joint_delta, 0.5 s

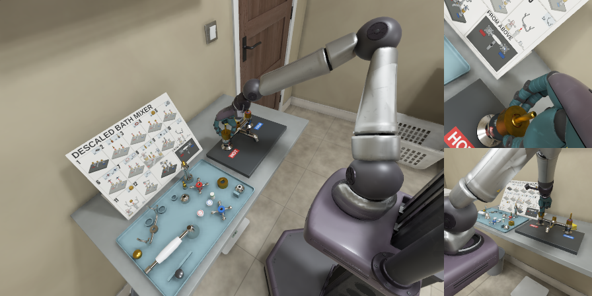R joints 56 45 64 103 -52 26 8, 580 -20 924, 0 0 -100, 93 36 0, 33, tips 13 22 124, 24 71 125, 6 71 125, -9 41 57, -21 40 52. Torso joints 632. Base. Camera 121 470 1504, 50 -50 -71, -76 -65 -9

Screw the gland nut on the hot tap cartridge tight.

R440428414522485452640485t505531490i498484496m500483494r499502498l500501499 B500500500
